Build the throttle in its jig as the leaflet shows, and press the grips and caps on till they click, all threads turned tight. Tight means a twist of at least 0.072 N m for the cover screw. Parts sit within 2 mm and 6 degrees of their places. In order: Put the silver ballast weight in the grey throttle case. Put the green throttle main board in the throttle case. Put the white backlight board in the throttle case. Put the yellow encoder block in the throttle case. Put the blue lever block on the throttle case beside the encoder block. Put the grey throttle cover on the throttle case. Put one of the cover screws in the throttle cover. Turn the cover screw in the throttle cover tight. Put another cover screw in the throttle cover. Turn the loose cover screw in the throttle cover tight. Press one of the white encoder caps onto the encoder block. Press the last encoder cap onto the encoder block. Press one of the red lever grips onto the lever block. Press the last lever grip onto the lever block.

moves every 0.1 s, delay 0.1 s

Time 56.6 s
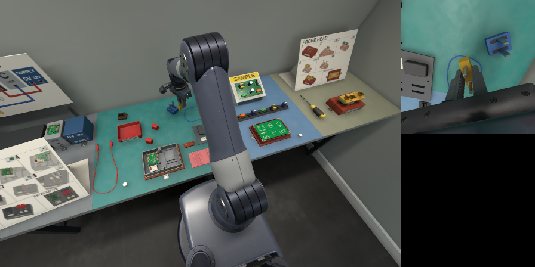C557 R475659394500600501427500568017e503550331 E483557

R494500445499511501500
R494500444499511500500
R494499444500511500500
R494499444500511500500
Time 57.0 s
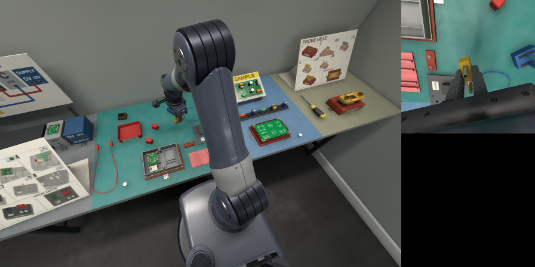C557 R472659370500600500439500579017e502540318 E483557

R494499445499511500500
R494500444499511500500
R494500445499511501500
R494503446499511501500
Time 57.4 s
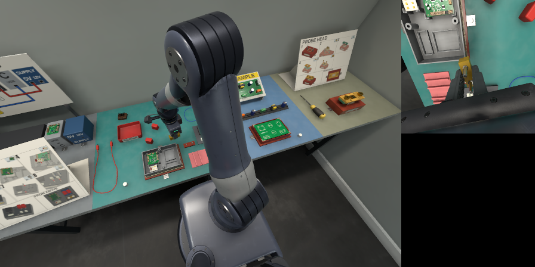C557 R469659345500600500454500589017e502533305 E483557

R494509448499510500500
R495518459500508500500
R497523474500505500500
R499515488
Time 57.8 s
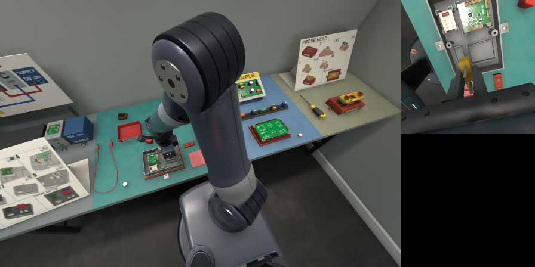C557 R466663324500600501468500595017e499531296 E483557

R500505496499501501500
hold
hold
hold
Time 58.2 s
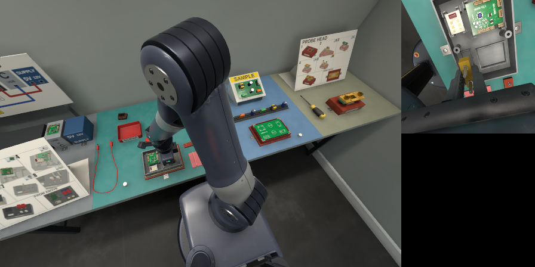C557 R466668320500600500470500595017e496533297 E483557

hold
hold
R501500501
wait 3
R501510500
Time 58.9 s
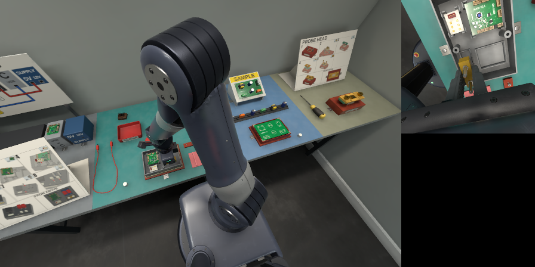C557 R466668321500600499470500595017e496533298 E483557

R500520500
R500520500
R501515499
R501511499
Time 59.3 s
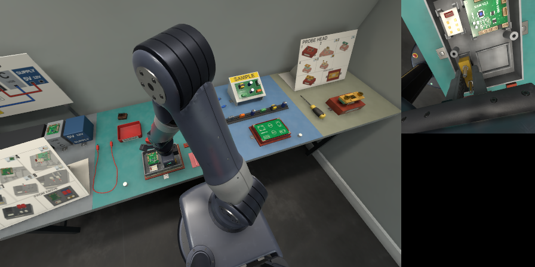C557 R466674321500600499470501595017e491537302 E483557

R501509500
R501505500
hold
hold
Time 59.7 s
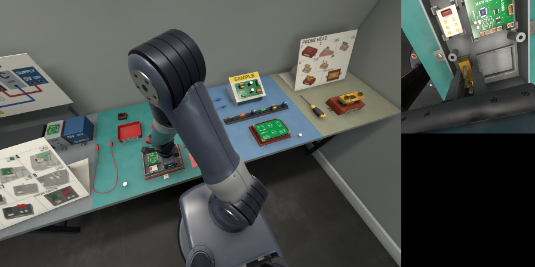C557 R466678321500600500470500595017e488539304 E483557

R501502500500500500510
R501502500500500500504
hold
hold
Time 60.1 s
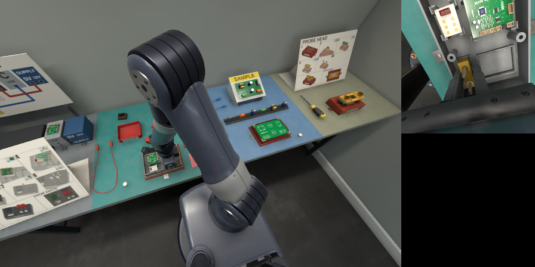C557 R466678321500600500470500595021e488539304 E483557

R501491500
R501476500
R501463503500498500500
R500456509500493500500
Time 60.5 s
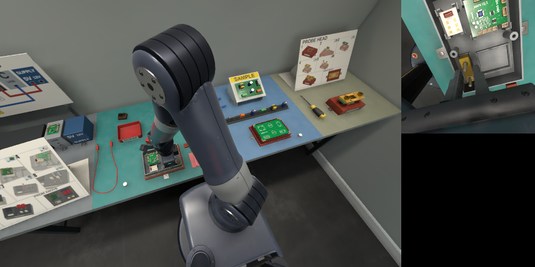C557 R466671321500600500469500595021e492536301 E483557

R499461522500485500539
R498474537500475500500
R497487548500467500500
R497496551500464499500
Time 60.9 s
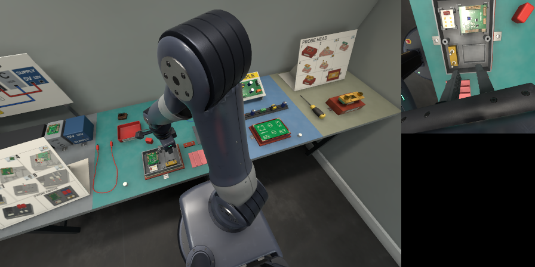C557 R465657333499600500443500582035e502531297 E483557

R497500551500464499500
R496501551501464500500
R496501551501464500500
R497501550500465500500
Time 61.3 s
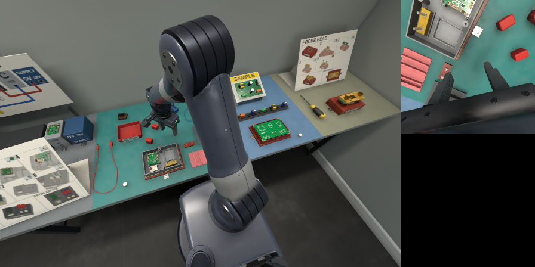C557 R463657356500600500409500541060e499536308 E483557

R497501551500465500500
R497500551501464500500
R496500550501464500500
R496501549500465500500
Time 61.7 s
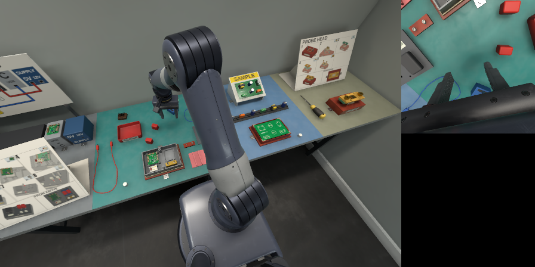C557 R461658378500600499401500488060e497545321 E483557

R497502550500464500500
R497502551501464501500
R497504545501467501500
R498508537501473500500
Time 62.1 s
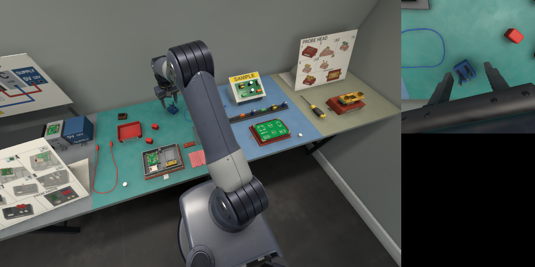C557 R459659400499600499421499438060e495557334 E483557

R498508524501482500500
R500504510
hold
hold
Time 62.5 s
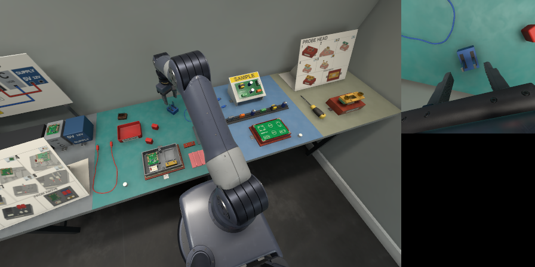C557 R458662409500600500437499423060e494567341 E483557

R501499500500500500500
hold
hold
R500513499
